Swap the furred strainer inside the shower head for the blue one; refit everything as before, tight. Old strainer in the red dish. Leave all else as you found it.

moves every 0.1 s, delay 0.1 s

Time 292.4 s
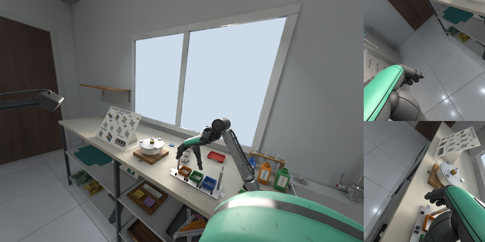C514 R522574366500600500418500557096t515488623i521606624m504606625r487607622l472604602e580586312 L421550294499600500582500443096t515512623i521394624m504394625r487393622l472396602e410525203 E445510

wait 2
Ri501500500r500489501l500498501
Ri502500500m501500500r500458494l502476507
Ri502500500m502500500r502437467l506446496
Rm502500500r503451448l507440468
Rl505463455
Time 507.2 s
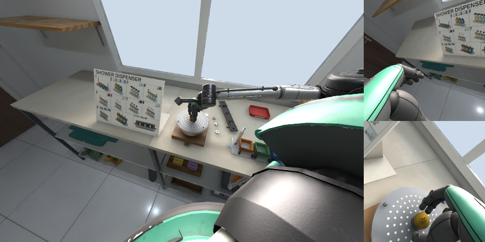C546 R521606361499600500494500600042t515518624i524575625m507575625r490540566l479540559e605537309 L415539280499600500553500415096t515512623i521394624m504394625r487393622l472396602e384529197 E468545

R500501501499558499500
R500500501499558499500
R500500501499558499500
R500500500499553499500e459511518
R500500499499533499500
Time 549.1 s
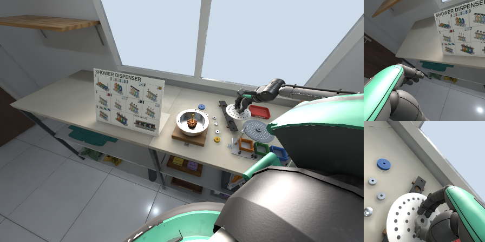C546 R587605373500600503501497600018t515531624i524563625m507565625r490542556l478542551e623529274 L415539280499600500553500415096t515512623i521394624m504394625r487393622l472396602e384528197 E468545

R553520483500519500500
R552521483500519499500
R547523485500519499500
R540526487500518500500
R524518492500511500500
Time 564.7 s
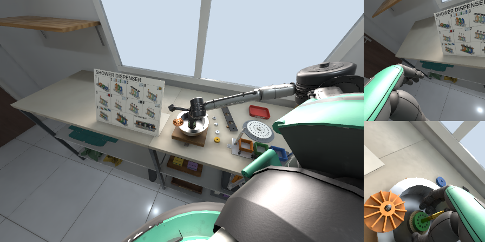C546 R521619361500600500513500599043t515517624i524575625m507575625r490540566l479539560e595537318 L415539281499600500553500415096t515512623i521394624m504394625r487393622l472396602e384529197 E468545

R500499500t500504500i500495500m500495500
Rt500504500i500495500m500495500
Rt500504500i500495500m500500499
Rt500504500i500495500m500500499
Rt499500500i500499500m500498499
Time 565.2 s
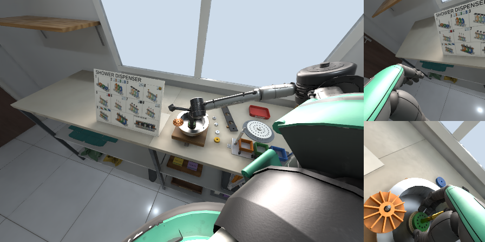C546 R521619361501600500513500599032t515523624i524568626m507571625r490540566l479539560e595537318 L415539280499600500553500415096t515512623i521394624m504394625r487393622l472396602e384529197 E468545

Rt500506499i499497499m500495499r500500499l500500499
Rt501513497i499494498m500492498r500500497l500500497
Rt502517496i499492498m499492498l501500497
Rt502511498i499495499m500495499r500500497
R500494500r500500497l501501497
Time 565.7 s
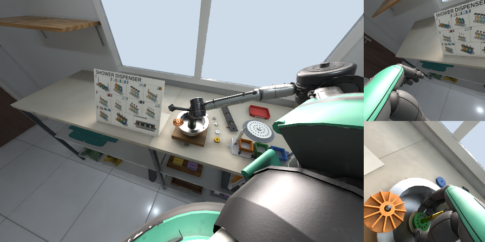C546 R521619361501600500513500599029t515524624i524567625m506568625r490540563l479539557e595537318 L415539280499600500553500415096t515512623i521394624m504394625r487393622l472396602e384529197 E468545

R500484500t501510498
R500476500r500500497l500500498
R500473500r500500497l500500498
R500474500
R499473500
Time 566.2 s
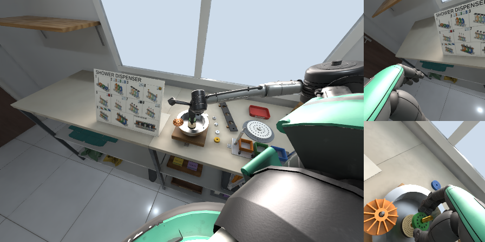C546 R521609361500600500513500599029t515524624i524567625m507569625r490540559l479539553e597535316 L415539281499600500553500415096t515512623i521394624m504394625r487393622l472396602e384529197 E468545

R500474500r500501498l500501498
R500473500
R505476494
R516481483r499501499l500501499
R525491472
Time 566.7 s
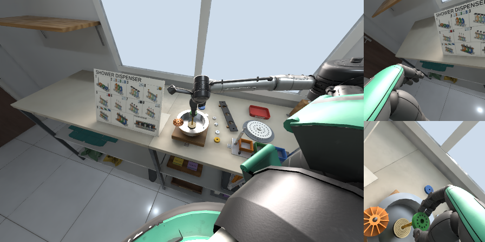C546 R522597360501600500513500599029t515524624i524567625m507569625r491541557l479541551e600533314 L415539280499600500553500415096t515512623i521394624m504394625r487393622l472396602e384529197 E468545

R529501468t501511497i499494498r499502499
R525515472t501513497i499493498m499494498
R517527482t501514497i499492498m499493498
R508527491t501510498i499495499m500495498
R502516497499500500500
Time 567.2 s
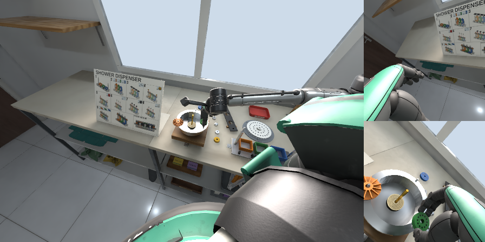C546 R533602348501600501513499599029t515524624i524567625m506568625r490543556l478541551e611534302 L415539281499600500553500415096t515512623i521394624m504394625r487393622l472396602e384529197 E468545

hold
R500500500t500510498
hold
hold
hold
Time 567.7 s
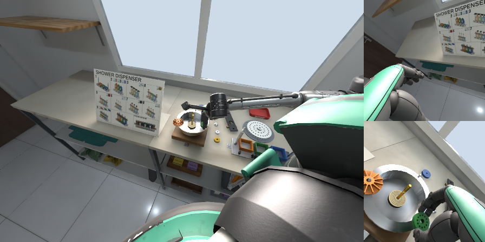C546 R534605347500600500513500599029t515524624i523567625m506568625r490543556l478541551e611534302 L415539281499600500553500415096t515512623i521394624m504394625r487393622l472396602e384529197 E468545

R501501501
R501502501
R501503501
R501504500
R500506500
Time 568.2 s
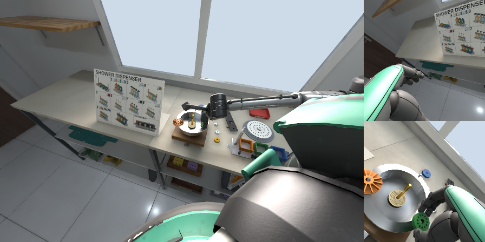C546 R534606347500600500513500599029t515524624i523567625m506568625r490543556l478541551e611534301 L415539281499600500553500415096t515512623i521394624m504394625r487393622l472396602e384529197 E468545

R500507500
hold
hold
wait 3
R500505500
R500510500
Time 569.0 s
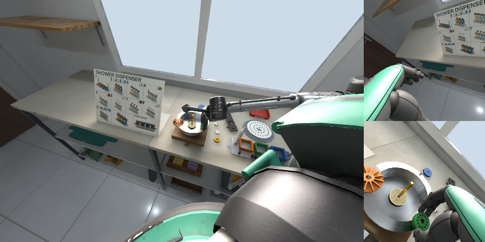C546 R534608347500600500513500599029t515524624i523567625m506568625r490543556l478541551e611534302 L415539281499600500553500415096t515512623i521394624m504394625r487393622l472396602e384529197 E468545

R500509499
hold
Rt501511498i500494499
Rt501513497m499494498
Rt501514496i499493498m499493498
R500500500t501507499i499496499m500497499
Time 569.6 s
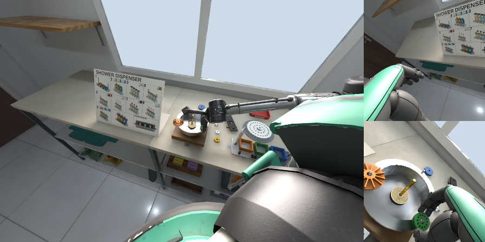C546 R534610347500600500513500599029t515524624i524567625m506568625r490543556l478541551e610535303 L415539281499600500553500415096t515512623i521394624m504394625r487393622l472396602e384529197 E468545

R500499500t500499500i499500500m501500500
Rt500499500i500501500m501501500
R500499500t500499500i500502500m500502500
R500495501t500498500i500503500m500503500
R500489501t500497500i500503500m500503500
R497477503t500492500i500509500m500508500r500500503l500499503
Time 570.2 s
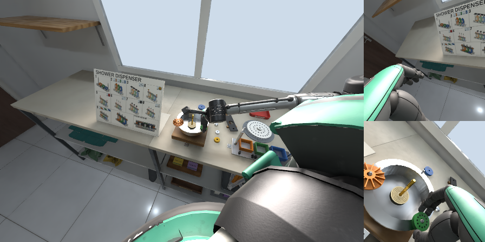C546 R534610347500600500513500599033t515522624i523570625m506571625r490543556l478541551e610535303 L415539280499600500553500415096t515512623i521394624m504394625r487393622l472396602e384529197 E468545

R491462509t500488500i500514500m500513500r500499504
R482461519i500511500r500498507l501498506
R472475530l500499504
R470497532500500500500r500500503l500500502e471497533
R476516525r500500502l500500502e474499526
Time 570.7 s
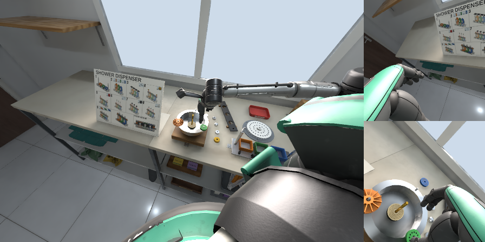C546 R528596355500600500513500599059t514510624i524584626m506584625r490541563l478539556e606533308 L415539281499600500553500415096t515512623i521394624m504394625r487393622l472396602e384529197 E468545

R487527515r500500502e483502516
R496532505m500500501e489506509
R500533500r500500502l501500501e493505506
R501533498l501500501
R501533500
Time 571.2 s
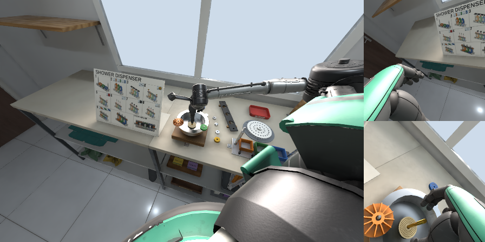C546 R521608361500600500513500599061t515509624i524584625m506585625r490541565l478539558e598534316 L415539280499600500553500415096t515512623i521394624m504394625r487393622l472396602e384528197 E468545

R500533500
R500526500
R500513499
hold
hold
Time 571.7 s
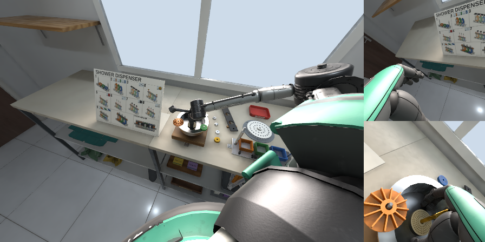C546 R521621361500600500513500599061t515509624i524584625m506584625r490541566l479539559e594537318 L415539280499600500553500415096t515512623i521394624m504394625r487393622l472396602e384528197 E468545

R500500500
hold
Re502505498
Re504510496
Re504513495
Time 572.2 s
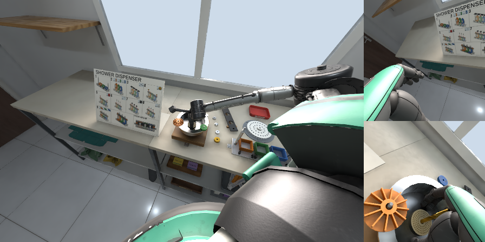C546 R521621361500600500513500599061t515509624i524584625m506584626r490541566l479539559e595538318 L415539280499600500553500415096t515512623i521394624m504394625r487393622l472396602e384529197 E468545

Re505514494
Rm500500499e504514494
Re504513494
Re503514494
R499500500e503513494
